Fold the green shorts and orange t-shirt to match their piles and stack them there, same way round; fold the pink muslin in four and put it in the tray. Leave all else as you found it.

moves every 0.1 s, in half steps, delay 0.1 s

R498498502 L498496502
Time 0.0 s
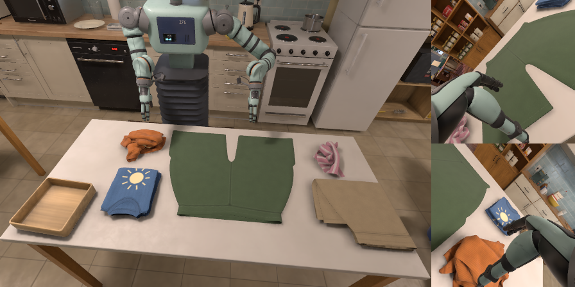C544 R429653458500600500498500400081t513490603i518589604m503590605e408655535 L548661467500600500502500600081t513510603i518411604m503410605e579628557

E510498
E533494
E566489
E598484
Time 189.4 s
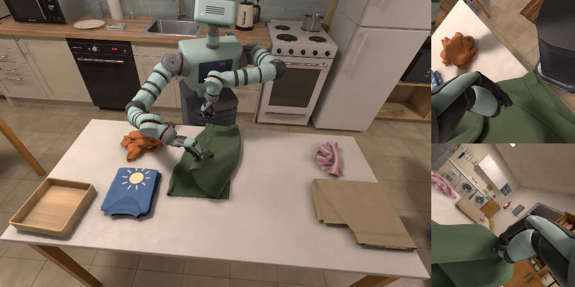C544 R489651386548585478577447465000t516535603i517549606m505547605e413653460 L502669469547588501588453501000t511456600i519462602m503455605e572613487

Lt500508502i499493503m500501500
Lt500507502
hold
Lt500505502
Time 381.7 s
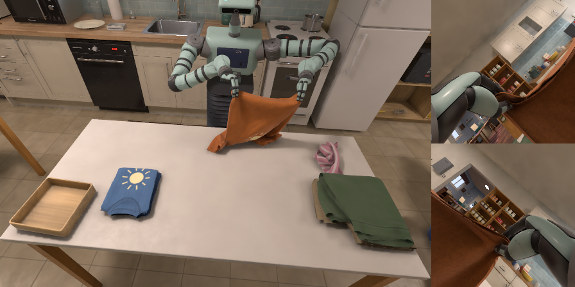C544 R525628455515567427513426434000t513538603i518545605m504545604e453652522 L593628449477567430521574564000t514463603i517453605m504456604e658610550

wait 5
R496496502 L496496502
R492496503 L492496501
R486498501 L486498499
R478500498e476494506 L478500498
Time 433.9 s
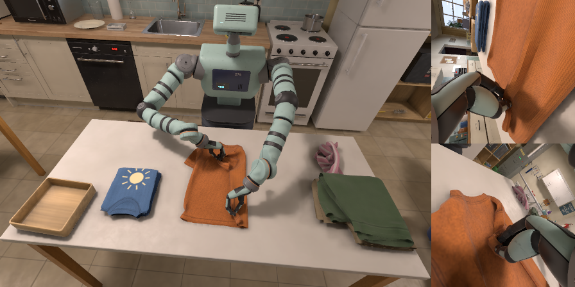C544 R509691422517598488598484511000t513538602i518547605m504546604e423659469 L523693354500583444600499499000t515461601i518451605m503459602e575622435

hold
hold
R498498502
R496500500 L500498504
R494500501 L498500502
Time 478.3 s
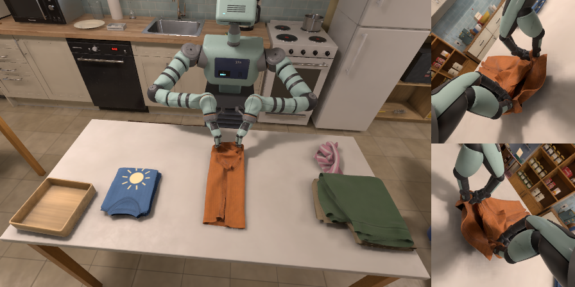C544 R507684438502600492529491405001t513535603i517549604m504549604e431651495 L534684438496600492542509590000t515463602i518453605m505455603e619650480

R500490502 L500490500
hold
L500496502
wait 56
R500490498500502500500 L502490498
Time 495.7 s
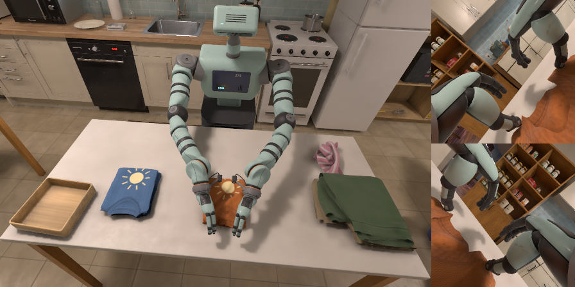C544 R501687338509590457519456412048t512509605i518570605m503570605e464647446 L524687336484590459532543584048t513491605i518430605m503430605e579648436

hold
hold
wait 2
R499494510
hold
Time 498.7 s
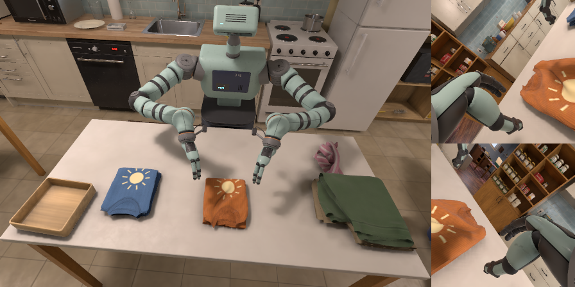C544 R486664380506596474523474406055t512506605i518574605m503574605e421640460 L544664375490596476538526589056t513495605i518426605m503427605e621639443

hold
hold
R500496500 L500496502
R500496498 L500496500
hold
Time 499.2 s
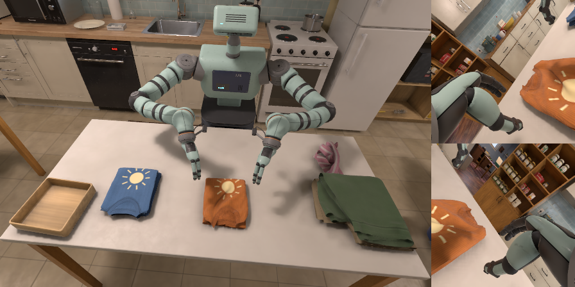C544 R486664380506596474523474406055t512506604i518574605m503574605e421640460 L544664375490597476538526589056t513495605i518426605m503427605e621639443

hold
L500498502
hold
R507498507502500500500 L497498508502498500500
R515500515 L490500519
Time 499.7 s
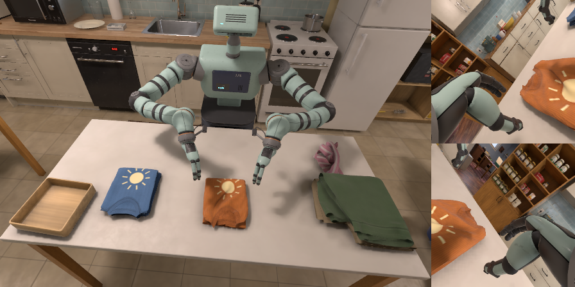C544 R487664380506597475523474406055t512506604i518574605m503574605e421640460 L544664375490597477538525589056t513495605i518426605m503427605e621639443

R524504524504500502500 L481504530504498498500
R531510531508500503500 L474510541508496497500
R537516535510500503500 L468516545510496497500
R539524537510500501500 L468524545510496495500
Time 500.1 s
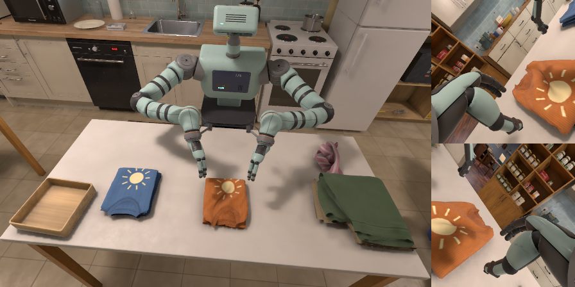C544 R493667386505598480523480405055t512506605i518574605m503574605e424641458 L538667383492598481536520591056t513495605i518426605m503427605e618640442

R537532533510500501500 L470530541510496495500
R533536527510500503500 L471534535510496497500
R524540522510500503500 L476540526510496497500
R520542516508500501500 L482544520508498497500
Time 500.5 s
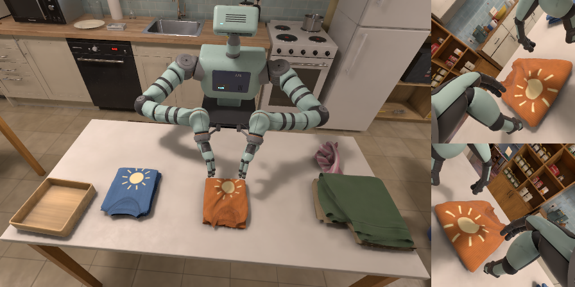C544 R500676392503599488524487404055t512506605i518574605m503574605e428644456 L532676390496599488534513593056t513495605i518426605m503427605e613644440

R513540513506500501500 L487540513506498497500
R509532509504500502500 L493532507504498498500
R505520506 L496520504
L498506504502500500500
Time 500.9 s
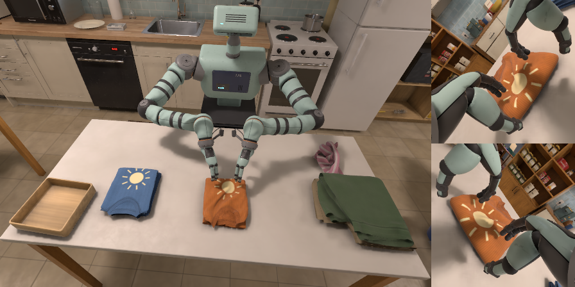C544 R502683394502600491523491403055t512506604i518574605m503574605e430648456 L530683392497600491533509594056t513495605i518426605m503427605e611648440

hold
R500496502 L500496502
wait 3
L500498500
hold
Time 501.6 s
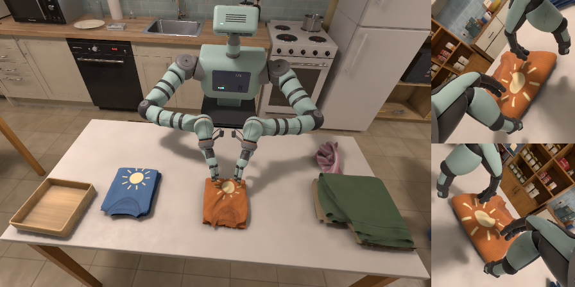C544 R502683394502600491524491403055t512506605i518574605m503574605e430648456 L530684392497600492533509594056t513495605i518426605m503427605e610648440

L500496502
hold
hold
R500502500500498500500 L502500500
R498506498 L504504498
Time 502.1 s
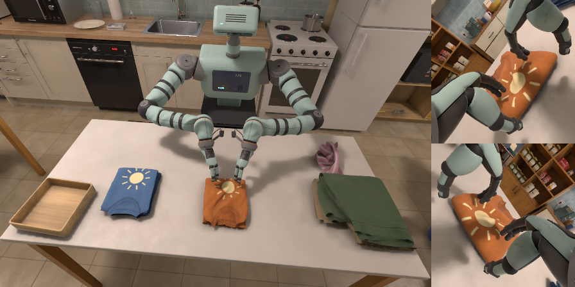C544 R502684393502600491524491403055t512506605i518574605m503574605e430648456 L530684392497600492533509594056t513495605i518426605m503427605e610648440

R496508496500498500500 L504510496500502500500
R496512496500498500500 L505514493500504500500
R496516496500496500500 L505516493500504500500
R496518496 L506518495
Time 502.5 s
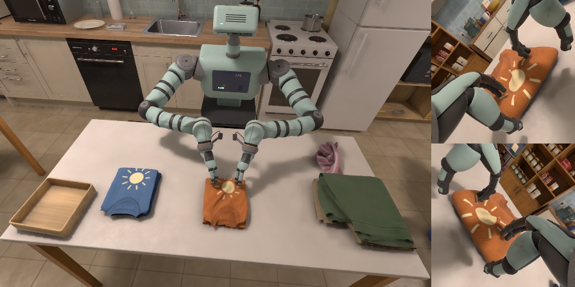C544 R502687392502600491526491404055t512506605i518574605m503574605e430650457 L531687390497600492535508593056t513495605i518426605m503427605e611649441

R498520496500498500500 L504518498498502500500
R498520496 L502518498
R498518498 L500518498
R500516500 L500516498
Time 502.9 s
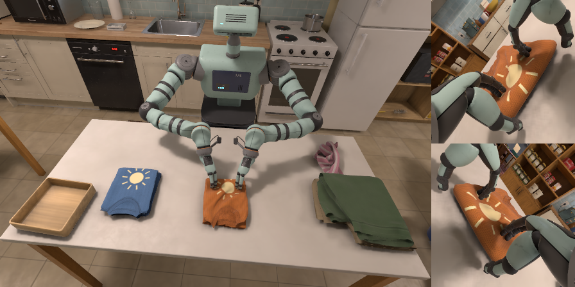C544 R501692391502600492527491404055t512506605i518574605m503574605e430652458 L532692389497600492536509593056t513495605i518426605m503427605e611652442

R500512500 L500512500
R500506500 L500508502
R500502502 L502504502
R500502502i499500500
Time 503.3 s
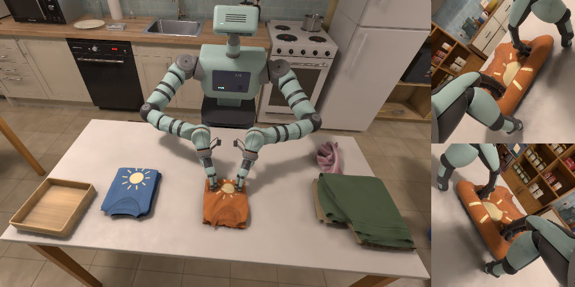C544 R501694391502600491527491404055t512506605i518574605m503574605e431654458 L532694389497600491536509593056t513495605i518426605m503426605e611653442

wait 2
L500500502502500500500
hold
Rm500500501
hold
R500500500t501503500i500498500m500499500 L500500500t500497500i500502500m500501500
R500500498t501511500i500493500m500497500 L500500498t501489500i500507500m500504500
Rt500504500i500496500m500496500 L500500498t500496500i500505500m500505500
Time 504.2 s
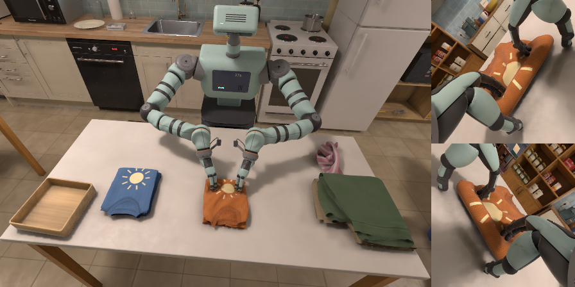C544 R501694391503600491527491404053t512507604i517573605m503573605e431654458 L532694389497600492536509593054t513494605i518427605m503427605e611653442

R502500498t500510499i500492500m500495500 L498500498t500490499i500508500
R502500498t499500500i500498500m500498500 L498500498t499500500i500502500m500502500
R502500498t500503500i500497500 L500500498t500497500i500503500
R500500498t501511498i500491499m500495499 L500500498t501489498i500509499m500505500
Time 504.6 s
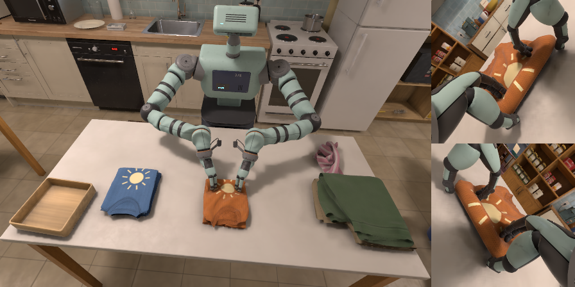C544 R501694390502600491527491404042t512514604i517568605m503569605e432654457 L531694388497600492536509593042t513486604i518432605m503431605e610653442

R500500498t500501500i500496500m500495500 L498500498t500499500i500504500
R502500496t500501500i500495500 L498500498t500499500i500505500
Rm500496501 L500500498m500504501
R502500498t500501501i500496501m500496501 L500500498t501488498i500508499m500503500
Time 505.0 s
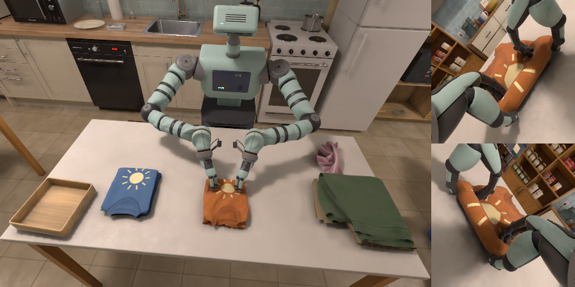C544 R502694389503600491527491404034t513517604i517563605m503565605e432654457 L531694387497600492536509593035t513483604i518437605m503435605e610653442

Rt500502500m500496500 L498500498t502475492i499516496m500507498
R502500498t500504500i500496500m500495500 L498500498t503466486i499522493m500511496
R502502498t500502500i500498500m500497500 L498500498t503474488i499519493m500511497
R502502498t501515497i500490498m500496499 L500498496t502483493i500515495m500509499
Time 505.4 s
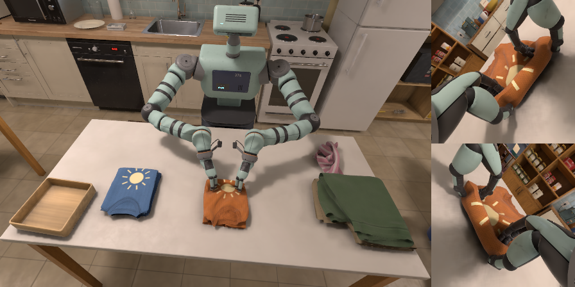C544 R502694388503600491527491404028t513519604i517559605m503561605e433653457 L531694386497600492536509593006t514463599i517447603m503443602e609653442

Rt502527491i500482494m500492497 L500498496t502483492i500516494
R500502498t503533485i500477491m500489496 Lt502482491i499517494m501507498
R500500498t503525488m500489497 L498498498t502480490i498519493m501508498
R502500498i498482493 L498498496
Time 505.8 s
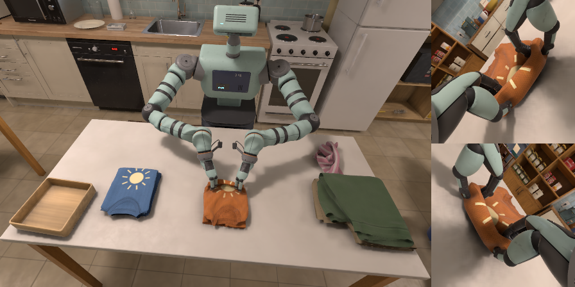C544 R502694387502600491527491404005t514534601i519551603m503554603e433653456 L530694385497600492536509593004t515463600i517447604m504447603e608653441

R502500498 L500500496i500520492
R500500498t502522489i498481493m501492498 L500500496t503478488i502521492m500508497
R500500496t504523488i503480492 L500500496
R500500496m501492498 L500500496m500508497
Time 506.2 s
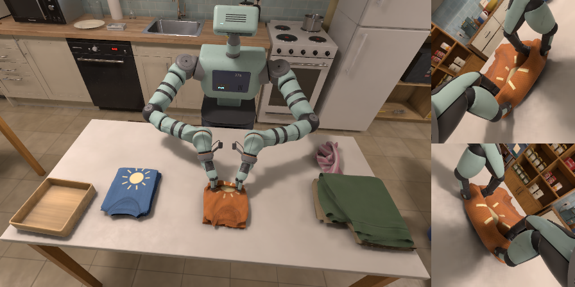C544 R503694386503600491527491404004t512534602i514550604m503551603e434653456 L530694384497600492536509593003t513464601i513448604m504449603e607653441

R500500496t504525487i502479491m500492497 L500500496t504477487
Rm500491497 Lt504476487i503521491m500508497
Rt504526486 L500500498
Rt504527486i501478490
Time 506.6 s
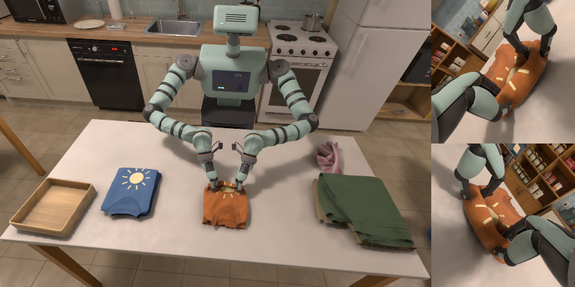C544 R503694385502600491527491404004t513533602i516549605m504550604e435653456 L530694384497600492536509593002t513464601i514449604m503449604e607653441

Rm500491496
hold
Rt504528485i500478489 Lm501508496
Rm500490496
hold
Ri499477489
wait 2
Rt503529484
hold
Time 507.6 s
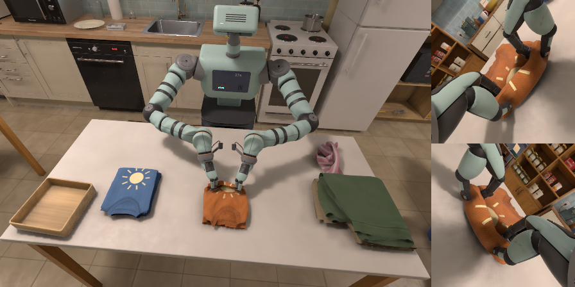C544 R503694385502600491527491404003t514533603i517549605m504549604e435653455 L530694383497600492536509593002t514464602i514449605m504449604e607653441

hold
R500496500 L500494500
R500490500m500490495 L500488500
R500482498 L500482500
R500474498 L500474500
R500470500 L500468498t503476486
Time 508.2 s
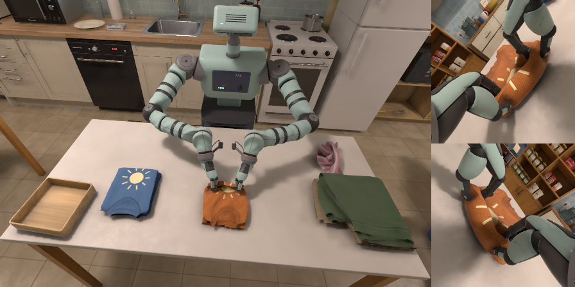C544 R503691385502600491527491404003t514533603i517549605m503549604e435651455 L530692383497600492536508593002t514464602i514448605m504449604e607651440

R500468500i499476488 L500468498
R500470498 L502470498
R500474500e501480494 L502472500e499480494
R500478500 L500478500
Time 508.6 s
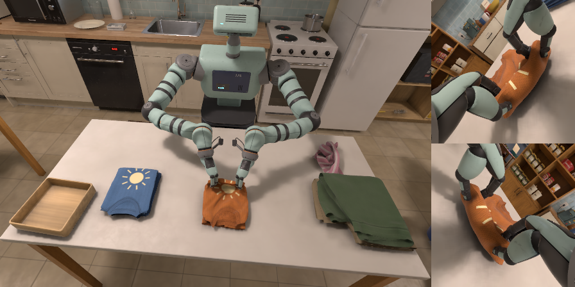C544 R503685384502600491527491404003t514533603i518549606m503549604e434648454 L530685382497600492536509593002t513464602i514448605m504449604e607647439

R500484500 L498484500
R500492502
R500494502 L500496502
R500496502
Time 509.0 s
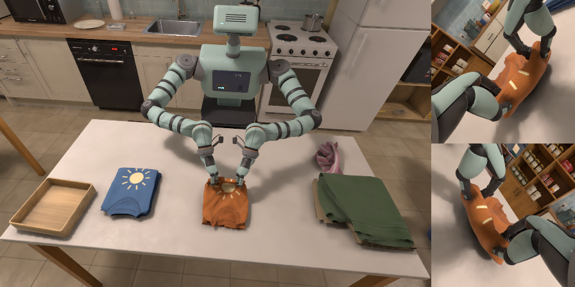C544 R503683384502600491527491404003t514533603i518549606m503549604e434646453 L529683382497600492536508593002t513464602i514448605m504449604e607646439

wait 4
R500498502
hold
hold
L500494502
R498490500498500500500 L500488500498500500500
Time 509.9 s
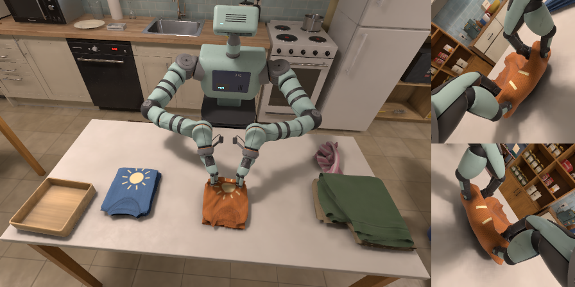C544 R503683384502600491527491404003t514533603i518549606m503549604e434646453 L530683382497600492536508593002t513464602i514448605m504449604e607646439

R498482496496500498500 L500482496494500503500
R497472492492500497500 L499474492492502503500
R499466488490502497500 L499466490490502503500
R499460484490502497500 L499460486488500505500
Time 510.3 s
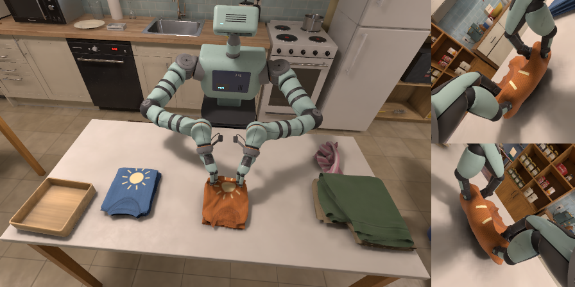C544 R502678381504599486526486405003t514533603i518549606m503549604e434645453 L529678379495599487536514592002t513464602i514448605m504449604e608644438

R496456482488502497500 L498458482488500505500
R496456482486502497500t503529484 L498456482488500505500i502522490
R498458482486502497500 L498456482486502505500
R498456482486502497500 L498456482486502505500
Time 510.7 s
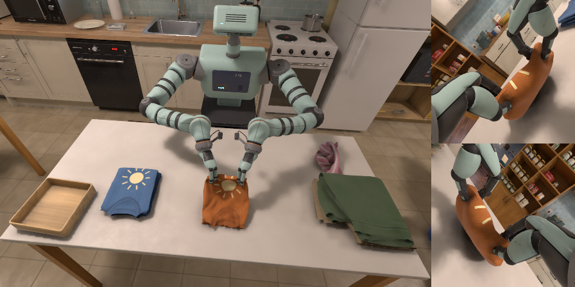C544 R502669376506597477524476406003t514533603i518549606m503549605e434643453 L529669375491597478536524590002t515464602i517449605m504449604e608642438

R496458482488502497500 L498458480486500505500m500509496
R496458480488502497500 L498460480486500505500t502475486
R498458480486502495500 L498460480486500505500
R498460480484500495500m501489495 L498458478486500505500
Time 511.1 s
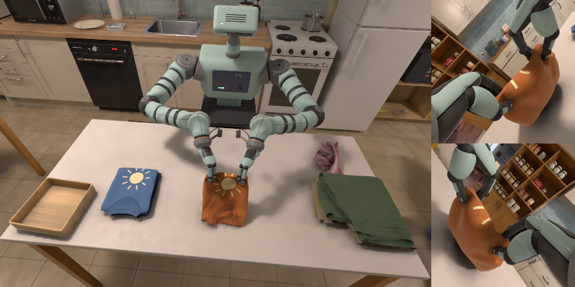C544 R501660371508594467522466409003t514534603i518549606m503549605e434641452 L528661369487594469535534587002t515463602i518448605m504449604e608640437

R496462478484500497500 L498458478486502505500
R496460478486502497500 L498462478484502505500
R498460478486502495500t503529484 L498462478485500507500
R498460478484500495500 L498460478485500507500
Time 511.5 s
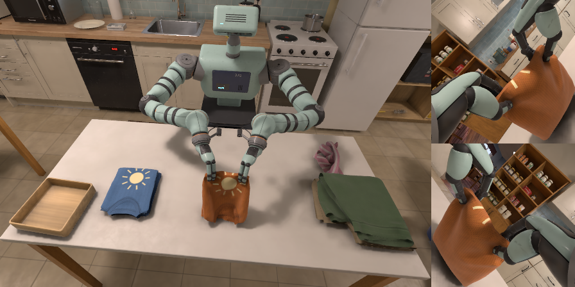C544 R500652365510590457521456413003t514534603i518549606m503549605e435639451 L528652363483590459534544583002t515463602i518448605m504449604e607639437

R498462476484500497500 L498460476484500505500
R498462476484500497500 L498462474484500505500
R496462476484502495500 L498462474485502507500
R496464476484502495500 L498464474485502507500
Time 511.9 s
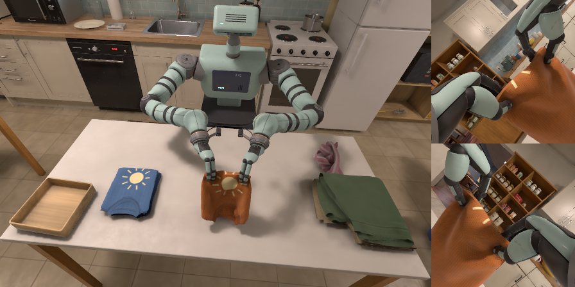C544 R500644359513584447519445418003t514534603i518549606m503550605e436638450 L527644357478584450532555577002t515463602i518448605m504449604e605638436

R498464474484500497500 L498464474484500505500e489492495
R498464474484500497500e511490493 L498464474484500505500e488490495
R498464474484502495500i498475488 L498464474485500507500
R496466476484502495500 L498466474485500507500
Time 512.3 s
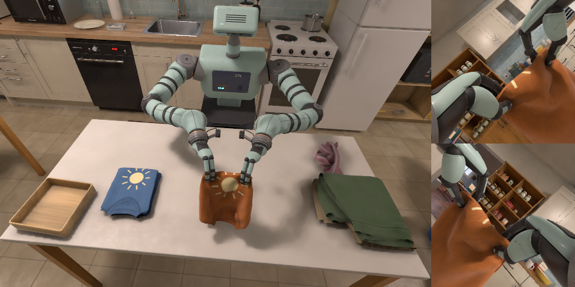C544 R499637352514577437517436425002t514534603i518549606m503550605e438637449 L526637350475577441530564571002t516463602i518448605m504449604e603636435

R498472480486500497500m501488494 L498472478486500505500
R499476484490500497500t503529484i498475487 L498478482490500503500
R499482490492500499500 L499482488492500503500
R500490496 L500488496
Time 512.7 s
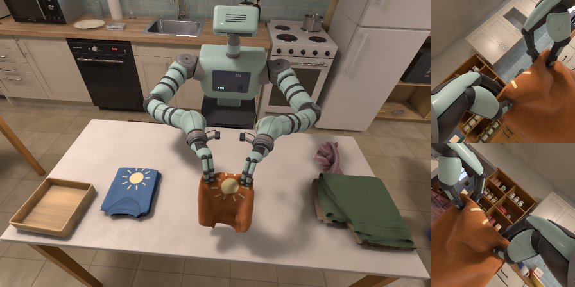C544 R499632348515571431516430431002t514534603i518549606m502550606e440636448 L526632345472571435528570565002t516462601i518448605m504449604e600635435

hold
hold
hold
hold
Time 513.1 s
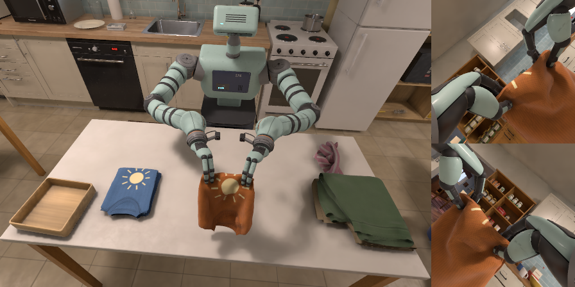C544 R499632348515571431516429431002t514534603i518549606m502550606e441636448 L526632345472571435528571565002t516462601i518448605m504449604e600636435

hold
hold
hold
hold
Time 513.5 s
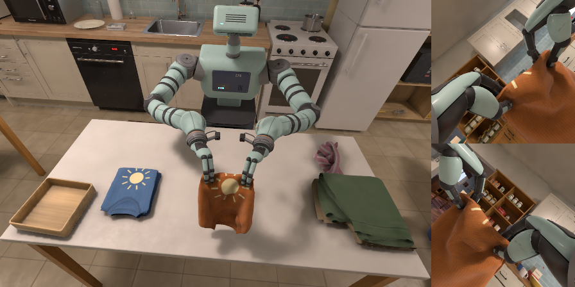C544 R499632348515571431516429431002t514534603i518549606m502550606e441636448 L526632345472571435528571565002t516462601i518448605m504449604e600636435

hold
hold
hold
hold
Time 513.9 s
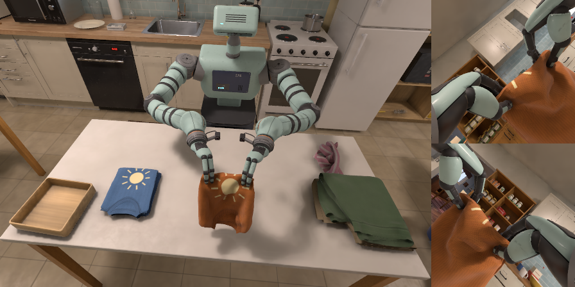C544 R499632348515571431516429431002t514534603i518549606m502550606e441636448 L526632345472571435528571565002t516462601i518448605m504449604e600636435

hold
hold
hold
hold
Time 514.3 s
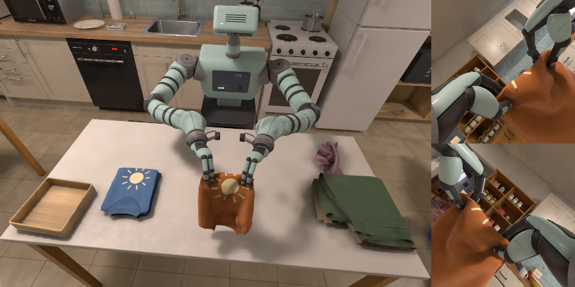C544 R499632348515571431516429431002t514534603i518549606m502550606e441636448 L526632345472571435528571565002t516462601i518448605m504449604e600636435

B500499500
B500493500
B499483501
B499473502
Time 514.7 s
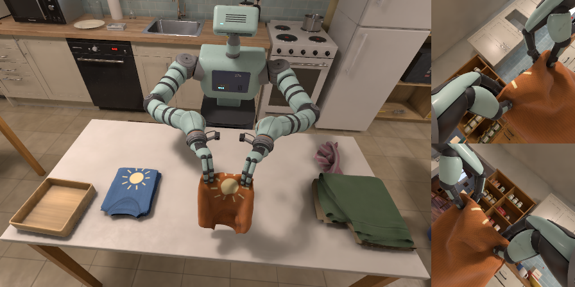C544 R497632348515571431516430431002t514534603i518549606m502550606e437636449 L524632345472571435527571565002t516462601i518448605m504449604e597636435

B499464502
B498456501
R496496502500500498500 B498448502
B498443503
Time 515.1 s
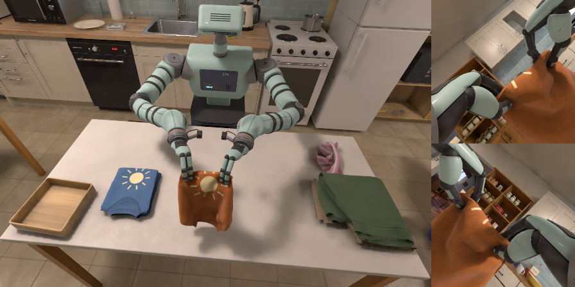C544 R478632350516571431516429431002t514534603i518549606m502550606e419636451 L505632348473571435527571565002t516462601i518448605m504449604e579636438

B498438503
B497435502
B497433503
B498432503
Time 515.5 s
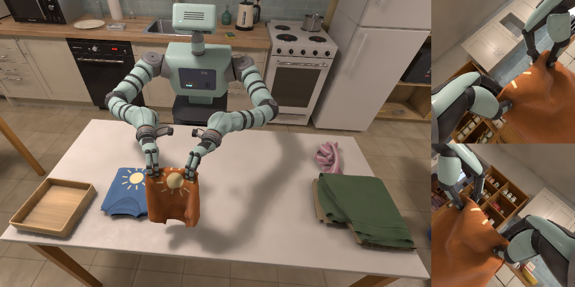C544 R452632353517571431517429431002t514534603i518549606m502550606e392636453 L479632351473571435527571565002t516462601i518448605m504449604e552636442

B498433503
B497437503
B497441502
B498447502
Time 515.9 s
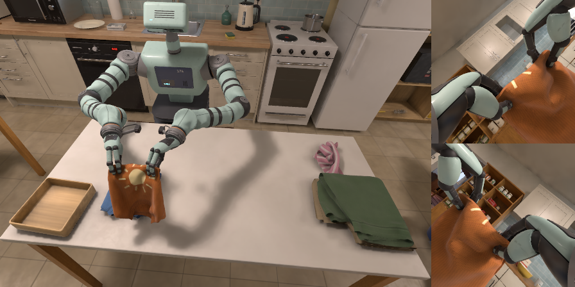C544 R425632356518571431517429431002t514534603i518549606m502550606e365636455 L452632354474571434526571566002t516462601i518448605m504449604e525636446

R504496504 B499454502
B499462502
B499470502
B499480501
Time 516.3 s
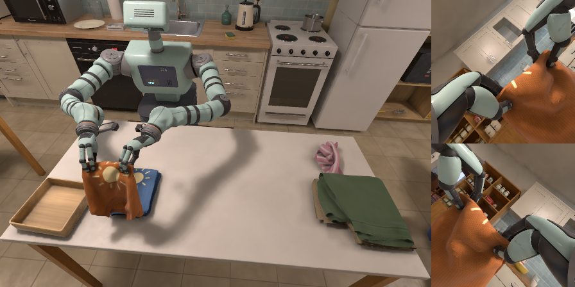C544 R409632358518571432517429431002t514534603i518549606m502550606e348636456 L435632356475571434526571566002t516462601i518448605m504449604e508636448

B499490500
hold
hold
hold
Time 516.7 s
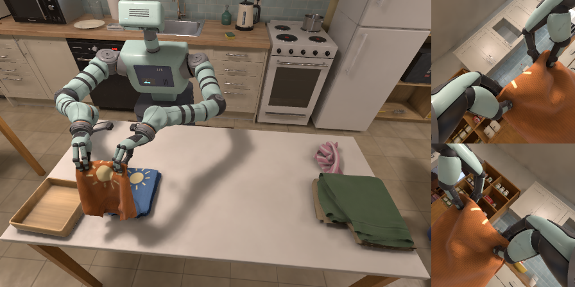C544 R407632358518571432518429432002t514535603i518549606m502550606e346636457 L434632356474571434526571566002t516462601i518448605m504449604e506636448

hold
hold
hold
hold
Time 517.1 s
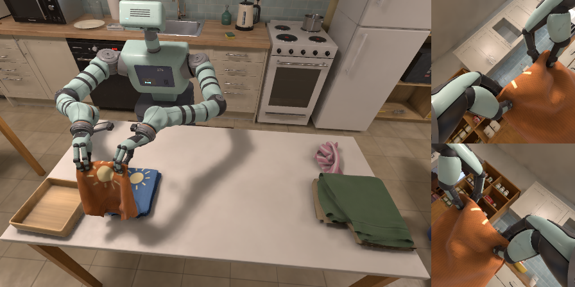C544 R407632358518571432517429432002t514534603i518549606m502550606e345636457 L433632356474571434526571566002t516462601i518448605m504449604e505636448

hold
hold
hold
hold
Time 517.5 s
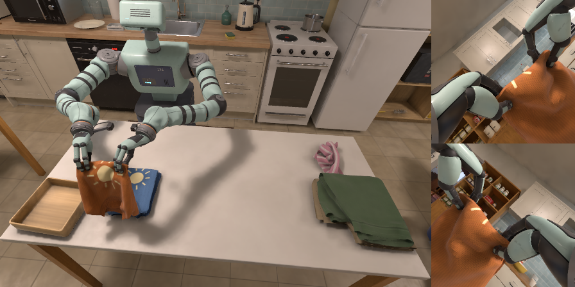C544 R407632358518571432518429431002t514535603i518549606m502550606e346636457 L434632356474571434526571566002t516462601i518448605m504449604e506636448

hold
hold
hold
hold
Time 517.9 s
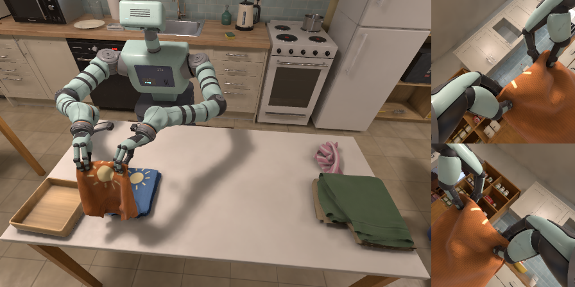C544 R407632358518571432518429432002t514535603i518549606m502550606e346636457 L434632356474571434526571566002t516462601i518448605m504449604e506636448

hold
hold
hold
R500500498498500500500 L502500498498500500500
